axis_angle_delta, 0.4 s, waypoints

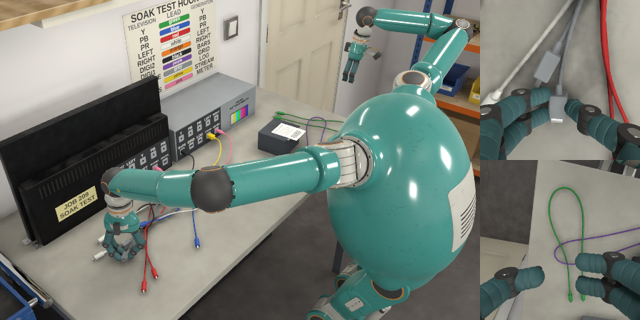R 342 -405 1050, 10 2 -99, -25 97 -1, 26, tips 0 -22 130, 12 21 131, -12 21 130. L 450 585 868, 0 5 -100, -85 -53 -3, 13, tips 0 13 144, 12 -17 147, -12 -17 147. Base. Camera -332 1072 1785, 51 -64 -57, -78 -63 1

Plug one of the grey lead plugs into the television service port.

right position: 0.0 0.0 0.0; gripper: 2.6; thumb: 0.0 0.0 0.0; index: 0.0 0.0 0.0; middle: 0.0 0.0 0.0
left position: 0.0 -0.6 6.0; rotation: 0.01 0.06 -1.00 8.6; gripper: 0.0; thumb: 0.0 -1.2 -0.4; index: 0.0 1.2 -0.4; middle: 0.0 1.4 -0.5
